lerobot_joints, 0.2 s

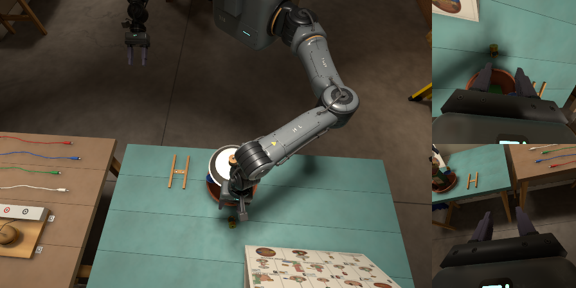R joints 86 97 -98 139 -26 -6 -96, 431 -259 208, 63 53 -57, 64 -77 0, 50. L joints 91 58 -92 76 -76 -2 -33, 594 448 141, 24 -2 -97, 60 -78 17, 50. Torso joints 377. Base. Camera 769 589 995, -32 -35 -88, -70 71 -3
{"right_j1.pos": 85.7, "right_j2.pos": 96.6, "right_j3.pos": -97.9, "right_j4.pos": 139.1, "right_j5.pos": -25.8, "right_j6.pos": -6.3, "right_j7.pos": -96.1, "right_grip.pos": 53, "left_j1.pos": 91.3, "left_j2.pos": 57.7, "left_j3.pos": -92.1, "left_j4.pos": 75.8, "left_j5.pos": -75.5, "left_j6.pos": -2.1, "left_j7.pos": -33.5, "left_grip.pos": 54, "t1.pos": 377.1, "forward.pos": 0.0, "left.pos": 0.0, "turn_left.pos": 0.0}

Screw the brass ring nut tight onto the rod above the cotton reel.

{"right_j1.pos": 85.5, "right_j2.pos": 96.6, "right_j3.pos": -98.2, "right_j4.pos": 139.0, "right_j5.pos": -25.4, "right_j6.pos": -6.3, "right_j7.pos": -96.5, "right_grip.pos": 53, "left_j1.pos": 90.6, "left_j2.pos": 49.9, "left_j3.pos": -98.3, "left_j4.pos": 60.9, "left_j5.pos": -75.4, "left_j6.pos": 3.2, "left_j7.pos": -33.1, "left_grip.pos": 54, "t1.pos": 379.4, "forward.pos": 0.0, "left.pos": 0.0, "turn_left.pos": 0.0}
